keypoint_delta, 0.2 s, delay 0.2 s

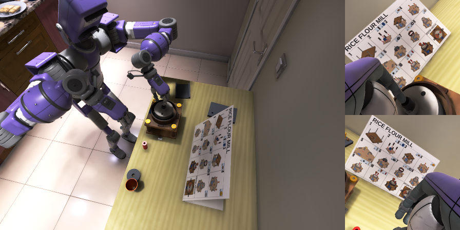R -192 624 386, 1 100 0, 94 -1 -34, 14, tips 15 33 125, 21 61 125, 4 61 125, -13 61 122. L -50 733 565, 3 100 -5, -80 5 60, 14, tips 15 -26 124, 15 -67 125, 6 -44 74, -10 -40 66. Base. Camera 1786, 1 83 55, 100 -1 0

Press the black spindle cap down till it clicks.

R501500499t500500500r500500500 L503502498495500503502500498t500500500i500498501m500500500r500500500 B500500500
